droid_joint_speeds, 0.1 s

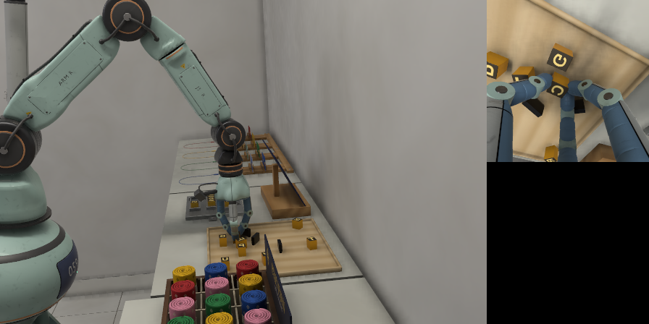R joints -8 34 108 -3 30 -75, 453 71 830, 0 0 -100, 8 100 0, 14, tips 0 -29 147, 7 4 147, -8 4 147. Torso joints 268. Base. Camera 403 -1138 1326, 6 96 -25, 99 -8 -6

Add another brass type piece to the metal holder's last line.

[-0.01, -0.13, 0.02, 0.01, 0.11, -0.04, 1.00, 0.000, 0.000, 0.000, 0.000, 0.000, 0.000, 0.000, 0.000, 0.000, 0.000, 0.000, 0.000, 0.00]
